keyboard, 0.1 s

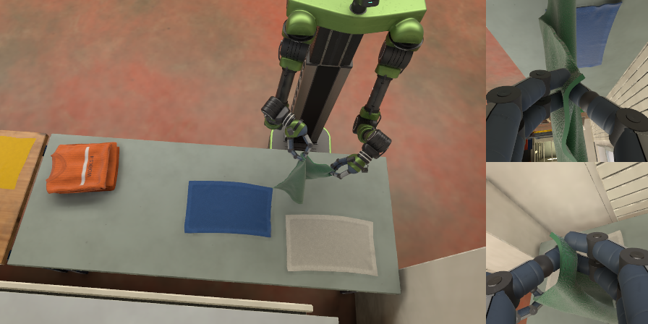R 261 1245 575, 26 44 -86, -90 44 -4, 0, tips 0 -5 141, 12 6 144, -12 8 145. L 424 1393 573, -64 77 -1, -19 -16 -97, 0, tips 0 7 146, 12 -5 147, -12 -4 147. Base. Camera 2599, 1 91 40, 100 -2 0

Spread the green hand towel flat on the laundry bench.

R> d3 f3 w1 i2 e2 l1 L> d9 r5 k1 q1 l1
